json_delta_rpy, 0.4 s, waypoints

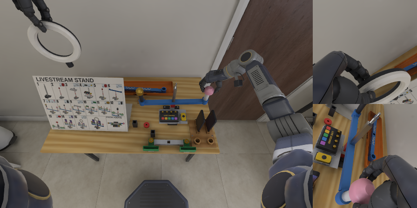R 596 -283 226, 1 -7 -100, 34 94 -7, 42, tips 14 16 124, 24 73 125, 6 73 125, -10 43 56, -22 41 51. L 577 362 578, 0 0 -100, -100 -1 0, 16, tips 16 -30 125, 22 -61 126, 6 -60 125, -10 -43 56, -22 -42 51. Base. Head 0 55. Camera 107 0 804, 57 0 -82, 0 -100 0

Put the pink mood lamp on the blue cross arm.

{"right": {"position": {"x": 0.1, "y": -0.6, "z": -11.1}, "grip": 0.28, "thumb": {"thumb_x": 0.8, "thumb_y": 18.9, "thumb_z": -3.7}, "index": {"index_x": -1.1, "index_y": -8.3, "index_z": -1.8}, "middle": {"middle_x": -0.1, "middle_y": -9.4, "middle_z": -2.5}, "ring": {"ring_x": -0.1, "ring_y": 0.3, "ring_z": -0.2}, "little": {"little_x": 0.7, "little_y": -0.9, "little_z": 0.7}}, "left": {"position": {"x": -0.1, "y": -0.1, "z": 0.5}, "rotation": {"roll": -0.1, "pitch": 0.1, "yaw": 0.0}, "grip": 0.01, "thumb": {"thumb_x": 2.7, "thumb_y": -29.0, "thumb_z": -10.9}, "index": {"index_x": -1.6, "index_y": 20.2, "index_z": -8.9}, "middle": {"middle_x": 0.1, "middle_y": 7.4, "middle_z": -3.4}, "ring": {"ring_x": -0.1, "ring_y": 0.6, "ring_z": 0.2}, "little": {"little_x": 0.5, "little_y": 0.5, "little_z": 0.3}}, "base": {"forward": 0.0, "left": -0.1, "turn_left": 0.0}}
